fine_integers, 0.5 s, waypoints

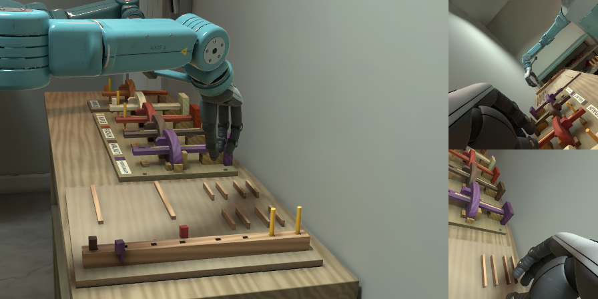R 536 -303 117, 3 4 -100, 70 71 5, 20, tips 15 30 124, 24 64 126, 6 64 126. L 515 385 164, 4 -53 -85, -7 84 -53, 5, tips 16 -37 125, 21 -56 125, 4 -57 125. Base. Camera 232 -1303 424, 29 92 -28, 96 -29 4
53637,-30335,11669,11838,29013,765,1981,1517,2952,12448,2384,6425,12559,616,6442,12571,51529,38509,16377,-1238,29955,-8608,520,1551,-3656,12476,2095,-5625,12498,364,-5728,12532,0,0,0

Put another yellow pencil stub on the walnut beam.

56614,-48268,9766,15604,27019,424,1991,1515,3004,12455,2380,6465,12559,618,6427,12567,51564,38499,16341,-1239,29965,-8605,583,1557,-3644,12477,2094,-5643,12504,362,-5775,12578,0,23,3
